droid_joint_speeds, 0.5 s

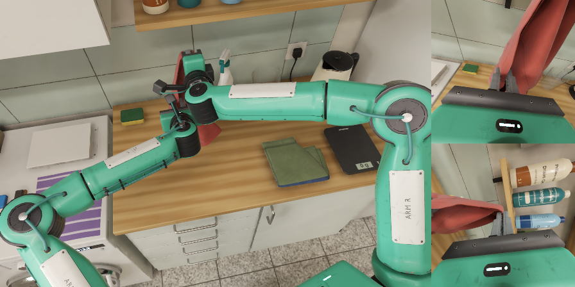R joints 139 6 -124 88 -127 60 -166, 751 18 1355, 99 -4 -16, 16 -1 99, 3. L joints 108 29 -101 103 34 -68 88, 749 69 1188, 94 -5 -34, -6 -100 0, 13. Torso joints 628. Base. Camera 118 116 1871, 54 -14 -83, -28 -96 -2

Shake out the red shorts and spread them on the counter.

[0.00, 0.00, 0.00, 0.00, 0.00, 0.00, 0.00, 1.00, 0.00, 0.00, 0.00, 0.00, 0.00, 0.00, 0.00, 0.94, 0.000, 0.000, 0.000, 0.000]
